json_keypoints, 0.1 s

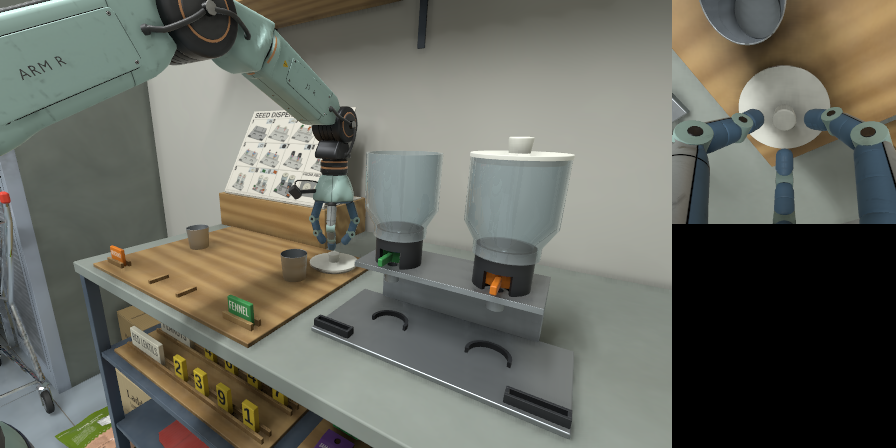R 622 -11 72, -2 0 -100, 87 49 -2, 42, tips 0 -29 147, 25 15 147, -25 15 147. Base. Camera 18 -429 311, 80 54 -26, 56 -83 0
{"arm": {"points": [624.4, -11.1, 192.2, 595.0, -26.3, 72.8, 649.3, 4.1, 71.7], "thumb": [0.0, -29.2, 146.5], "index": [25.2, 15.0, 146.9], "middle": [-24.8, 14.9, 147.0]}, "base": [0.0, 0.0, 0.000]}

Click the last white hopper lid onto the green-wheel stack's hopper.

{"arm": {"points": [624.9, -11.3, 187.9, 595.9, -26.7, 68.3, 650.5, 3.8, 67.5], "thumb": [0.0, -29.7, 146.0], "index": [25.2, 14.9, 147.0], "middle": [-24.7, 14.8, 147.0]}}
